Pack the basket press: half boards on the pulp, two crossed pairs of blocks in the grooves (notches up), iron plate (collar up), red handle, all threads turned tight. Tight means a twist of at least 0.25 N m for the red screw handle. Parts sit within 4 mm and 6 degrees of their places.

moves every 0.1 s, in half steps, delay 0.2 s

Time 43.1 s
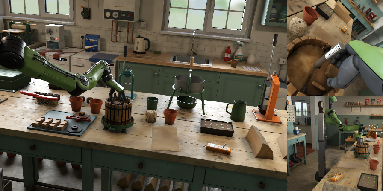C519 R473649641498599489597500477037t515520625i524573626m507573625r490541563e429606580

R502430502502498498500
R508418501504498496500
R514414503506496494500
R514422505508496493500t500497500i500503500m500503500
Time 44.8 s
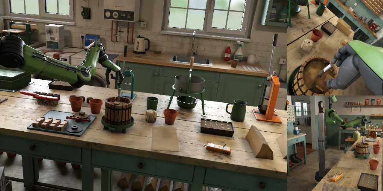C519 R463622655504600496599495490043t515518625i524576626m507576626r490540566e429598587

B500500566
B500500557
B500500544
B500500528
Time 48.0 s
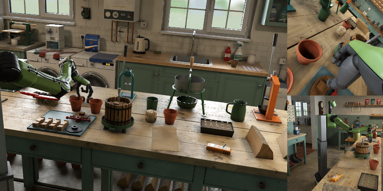C519 R418658678502600493600498499043t515518625i524576626m507576625r490540566e399621609

R495554480500516500500
R495530488500510500500
hold
hold
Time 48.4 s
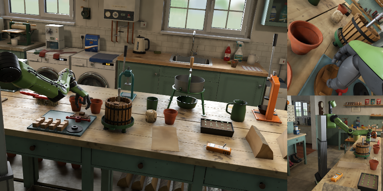C519 R416673674500600493599498483043t515518625i524576626m507576625r490540566e395626607

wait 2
R502512500
R502526500
R502532498500500502500
R500530500
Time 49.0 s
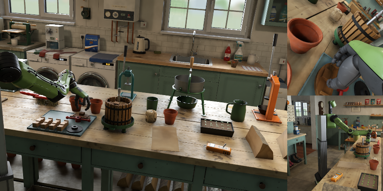C519 R416674674500600493598499482043t515518625i524576626m507576625r490540566e395627607

R500524500
R500520500
R500512500
R500504500500500500500
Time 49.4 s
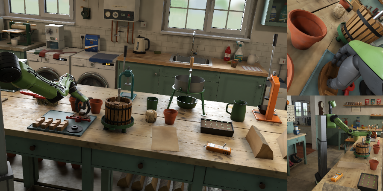C519 R416680674499600493598500482043t515518625i524576626m507576625r490540566e393628607

hold
hold
Rt500510500i500491500m500491500
Rt500505499i499497499m500498499
Rt501518496i499491498m499492497r500500498
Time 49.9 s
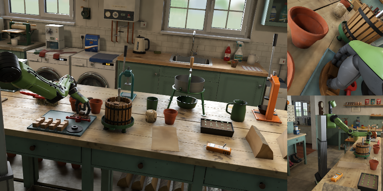C519 R417682674499600493598500482043t515518625i524576626m507576626r490540566e393628607

Rt500504500i500494500m500495500r499500500
Rt500496501i500497501m500497501r500500501
Rt500504500i500499500m500499500r500500501
Rt502523492i499493497m499493496r500500498
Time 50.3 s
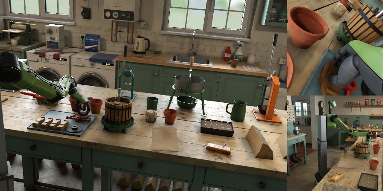C519 R417682674499600494598500482026t515527624i524568625m506568625r490540565e393628607

Rt504536485i498485494m499486493r500500497
Rt504534485i498482494m499484493r500500497
Rt504533485i498479493m500481493r500500497
R498492500r500500497
